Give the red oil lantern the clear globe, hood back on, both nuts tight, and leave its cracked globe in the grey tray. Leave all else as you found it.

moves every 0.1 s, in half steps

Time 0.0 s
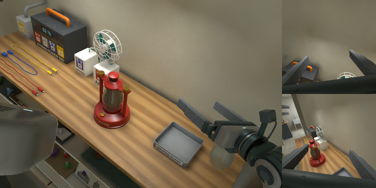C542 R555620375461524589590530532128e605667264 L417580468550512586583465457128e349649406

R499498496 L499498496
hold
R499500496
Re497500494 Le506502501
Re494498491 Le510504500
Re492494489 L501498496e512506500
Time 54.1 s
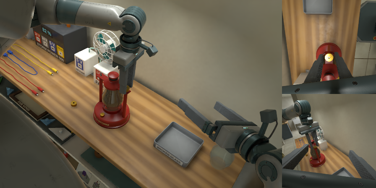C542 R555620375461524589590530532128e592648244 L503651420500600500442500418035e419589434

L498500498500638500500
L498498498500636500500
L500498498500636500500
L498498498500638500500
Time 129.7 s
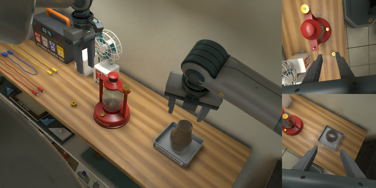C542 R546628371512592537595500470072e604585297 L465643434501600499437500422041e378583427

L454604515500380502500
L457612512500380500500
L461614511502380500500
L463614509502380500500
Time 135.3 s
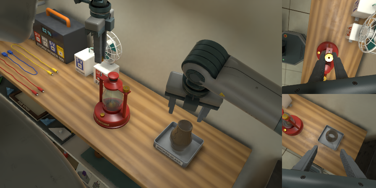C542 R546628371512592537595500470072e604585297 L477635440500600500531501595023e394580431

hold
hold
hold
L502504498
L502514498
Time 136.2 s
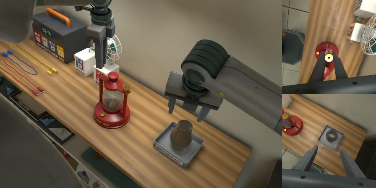C542 R546628371512592537595500470072e604585297 L478641440500600500528500596023e394583431

L500532498
L500520498
L501508496
hold
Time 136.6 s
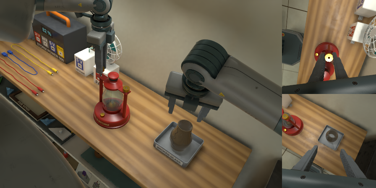C542 R546628371512592537595500470072e604585297 L478647440500600500528500596023e393585431

hold
hold
L500498498
L500502498
L500506498
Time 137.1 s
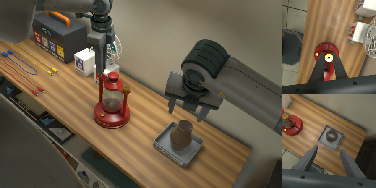C542 R546628371512592537595500470072e604585297 L478648440500600500528500596023e393585431

L500508498
L500510498
L499510496
L499512496
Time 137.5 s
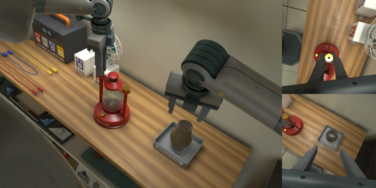C542 R546628371512592537595500470072e604585297 L478650440500600500528500596023e393586431

L499510496
L502510498
L502506498
hold
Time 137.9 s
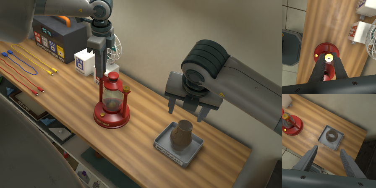C542 R546628371512592537595500470072e604585297 L478651440500600500528500596023e393587431

hold
L500502498500502500500
Le504494501
hold
hold
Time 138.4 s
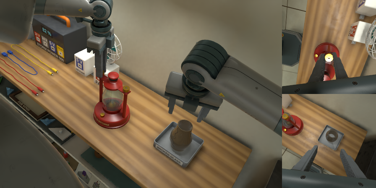C542 R546628371512592537595500470072e604585297 L478651440500600500529500596023e393586431

hold
L500502498500546500500
L500502498500592500500
L500502498500626500500
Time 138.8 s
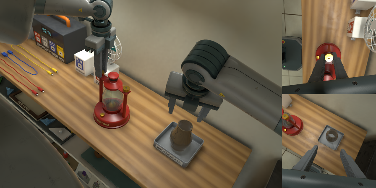C542 R546628371512592537595500470072e604585297 L478651440500600500551500586023e393586431

L500502498500634500500
L500502498500638500500e504496501
L500502498500638500500
L500502498500638500500
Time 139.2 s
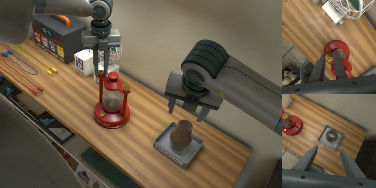C542 R546628371512592537595500470072e604585297 L478652440500600500595500530023e393586431

L500502498500636500500
L500502498500636500500
L500502498500636500500
L500502498500638500500e504496501
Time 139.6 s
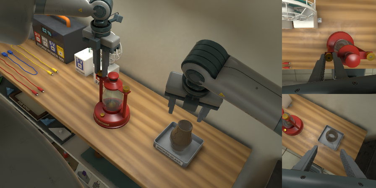C542 R546628371512592537595500470072e604585297 L478652440500600500586500449023e393586431

L500502498500638500500
L500502498500638500500
L500502498500636500500
L500502498500636500500
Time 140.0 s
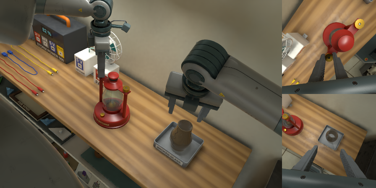C542 R546628371512592537595500470072e604585297 L478652440500600500519500402023e393586431

L500502498500638500500e504498501
L500502498500638500500
L500502498500638500500
L500502498500636500500
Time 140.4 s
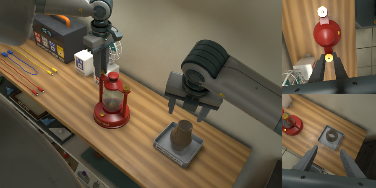C542 R546628371512592537595500470072e604585297 L478652440500600500431500428023e393585431

L500502498500636500500
L500502498500638500500e504496501
L500502498500638500500
L500502498500638500500
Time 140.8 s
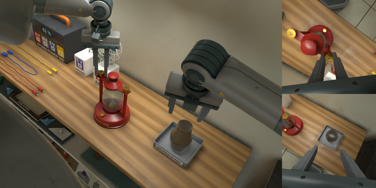C542 R546628371512592537595500470072e604585297 L478652440500600500400500493023e393585431

L500502498500636500500
L500502498500636500500
L500502498500636500500
L500504498500636500500e504496501
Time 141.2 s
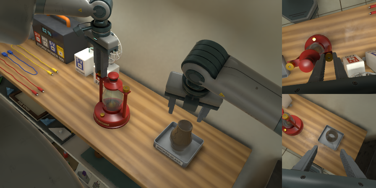C542 R546628371512592537595500470072e604585297 L478652440500600500428500569023e393586431

L500502498500604500500
L500502498500558500500
L500502498500522500500
hold
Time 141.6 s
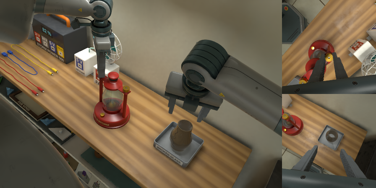C542 R546628371512592537595500470072e604585297 L478652440500600500476500597023e393585431

hold
L500498498
hold
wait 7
L500500498500454500512
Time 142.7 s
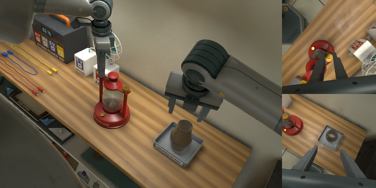C542 R546628371512592537595500470072e604585297 L478652440500600500477500597023e393585431

L500502498500410500500
L502502498500376500500
L501498496500368500500
L501496496500364500500e504498501
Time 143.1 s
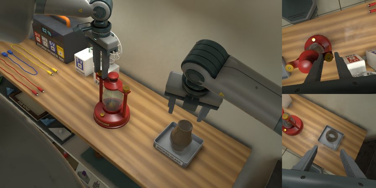C542 R546628371512592537595500470072e604585297 L478652440500600500423500564035e393586431

L499496496500362500500
L499498496500362500500
L501496496500362500500
L502498498500362500500
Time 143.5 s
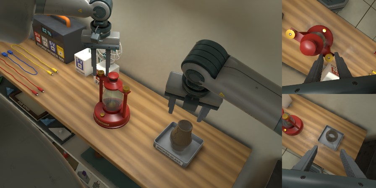C542 R546628371512592537595500470072e604585297 L478652440500600500400500495035e393586431

L502498498500362500500e504500501
L499498496500362500500
L499496496500364500500
L499496496500364500500
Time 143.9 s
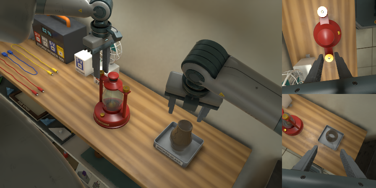C542 R546628371512592537595500470072e604585297 L478652440500600500447500415035e393586431

L500496498500362500500e504496501
L500498498500362500500
L500496498500362500500
L501496496500362500500
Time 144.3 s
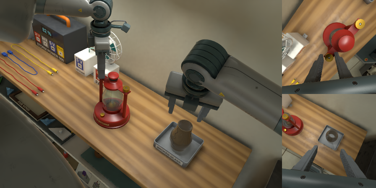C542 R546628371512592537595500470072e604585297 L478652440500600500519500402035e393585431

L501496496500362500500
L499498496500364500500e504498501
L500498498500364500500
L500496498500362500500
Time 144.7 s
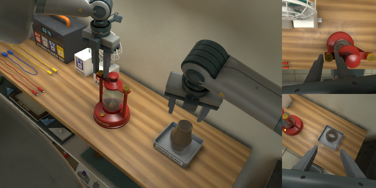C542 R546628371512592537595500470072e604585297 L478652440500600500591500459035e393585431

L502496498500362500500
L499496496500368502465
L499498496500440502500
L501498496500532500500e504496501
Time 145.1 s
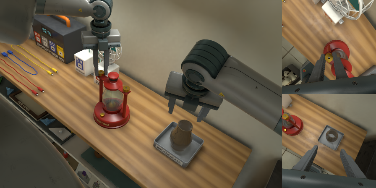C542 R546628371512592537595500470072e604585297 L478652440500600500595500531023e393586431

L501498496500602500500
L501498496500630500500
L499498496500636500500
L499498496500638500500
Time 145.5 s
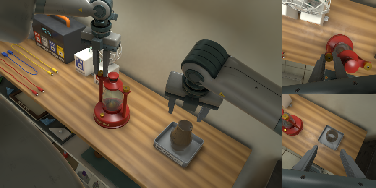C542 R546628371512592537595500470072e604585297 L478652440500600500593500463023e393586431

L499498496500638500500e504496501
L499498496500638500500
L499498496500638500500
L500498498500638500500
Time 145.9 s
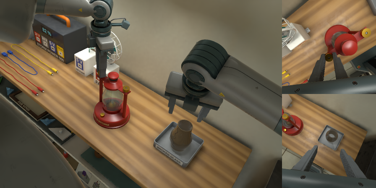C542 R546628371512592537595500470072e604585297 L478652440500600500542500409023e393585431

L500498498500638500500
L500498498500638500500
L500498498500636500500e504496501
L500498498500636500500
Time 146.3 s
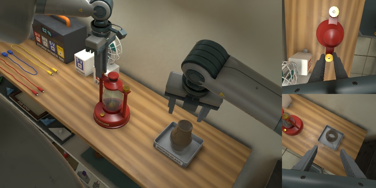C542 R546628371512592537595500470072e604585297 L478652440500600500459500409023e393586431

L500498498500638500500
L500498498500638500500
L500498498500638500500
L500498498500638500500e504498501
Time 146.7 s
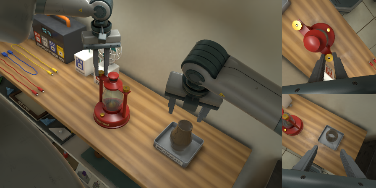C542 R546628371512592537595500470072e604585297 L478652440500600500404500470023e393586431

L500498498500638500500
L500498498500638500500
L500498498500638500500
L502498498500636500500e504498501
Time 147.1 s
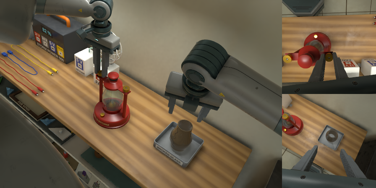C542 R546628371512592537595500470072e604585297 L478652440500600500421500562023e393585431

L502498498500636500500
L502498498500604500500
L502498498500558500500
hold
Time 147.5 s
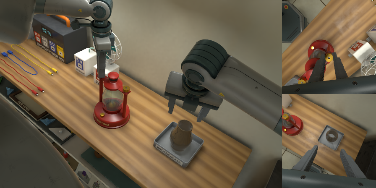C542 R546628371512592537595500470072e604585297 L478652440500600500475500597023e393585431

hold
hold
L502498498500452500512
L502498498500404500500
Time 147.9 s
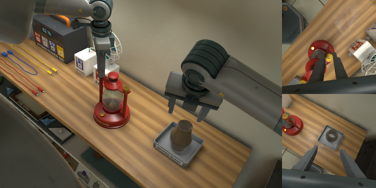C542 R546628371512592537595500470072e604585297 L478652440500600501471499596031e393585431

L500498498500372500500e504498501
L499498496500364500500
L499498496500362500500
L499498496500362498500
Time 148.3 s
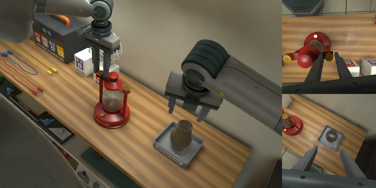C542 R546628371512592537595500470072e604585297 L478652440500600500416499553035e394585431

L500498498500362498500e500500500
L500498498500364500500
L499498496500364500500
L501498496500362500500
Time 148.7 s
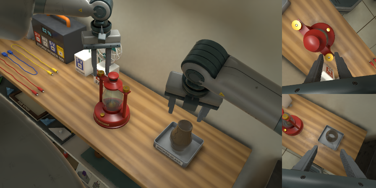C542 R546628371512592537595500470072e604584297 L478652440500600500408500462035e393585431

L499498496500362500500
L499498496500362500500e504500501
L499496496500362500500
L502496498500362500500
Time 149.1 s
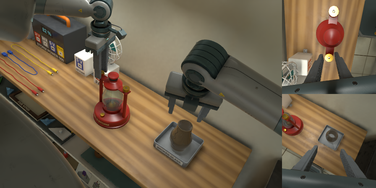C542 R546628371512592537595500470072e604585297 L478652440500600500459500409035e393585431

L500496498500364500500
L500498498500364500500e504498501
L499498496500362500500
L501498496500362500500
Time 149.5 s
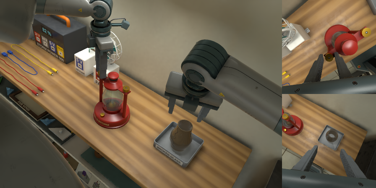C542 R546628371512592537595500470072e604585297 L478652440500600499551499414035e393585431

L501496496502362500500
L500498498500362502500
L500498498500362502500e504502501
L500498498500364500500
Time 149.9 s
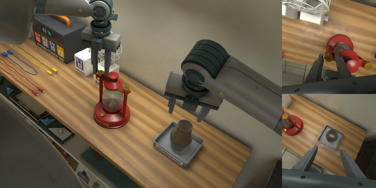C542 R546628371512592537595500470072e604585297 L478652440500600500598500483035e393586431

L501498496500374500465
L499498496500448500500
L501498496500538500500e504498501
L502498498500606500500
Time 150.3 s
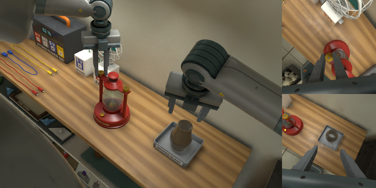C542 R546628371512592537595500470072e604585297 L478652440500600500598500521023e393586431

L502498498500632500500
L500498498500638500500
L500498498500638500500e504496501
L499498496500638500500
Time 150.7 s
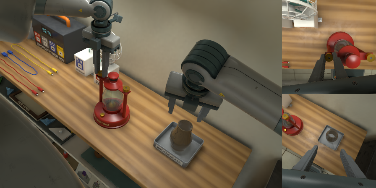C542 R546628371512592537595500470072e604585297 L478652440500600500581500442023e393586431

L500498498500638500500
L500498498500638500500
L500498498500638500500
L500498498500638500500e504498501
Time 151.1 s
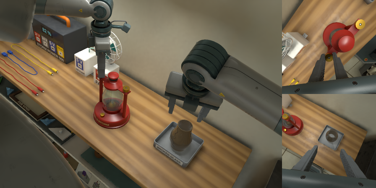C542 R546628371512592537595500470072e604585297 L478652440500600500520500402023e394586431

L500498498500638500500
L500498498500636500500
L500498498500636500500
L500498498500638500500e504496501
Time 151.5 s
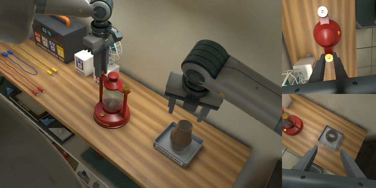C542 R546628371512592537595500470072e604585297 L478652440500600500439500420023e393586431

L500498498500638500500
L500498498500638500500
L500498498500638500500
L500498498500638500500
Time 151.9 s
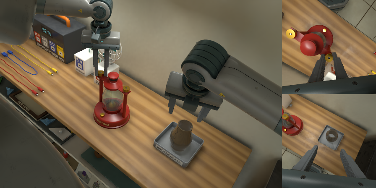C542 R546628371512592537595500470072e604585297 L478652440500600500400500504023e393585431

L500498498500638500500e504496501
L500498498500636500500
L502498498500636500500
L502498498500634500500
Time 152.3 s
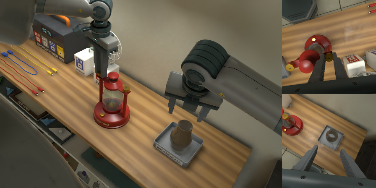C542 R546628371512592537595500470072e604585297 L478652440500600500429500571023e393585431

L502498498500600500500
L502498498500554500500
hold
hold
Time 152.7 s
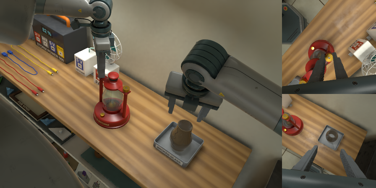C542 R546628371512592537595500470072e604585297 L478652440500600500477500597023e393585431

hold
L500498498500452500512
L500498498500404500500e504496501
L500498498500372500500
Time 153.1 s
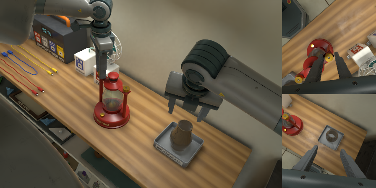C542 R546628371512592537595500470072e604585297 L478652440500600500463500593035e393585431

L501498496500364500500
L499498496500364500500
L499498496500362500500
L499496496500362500500e504498501
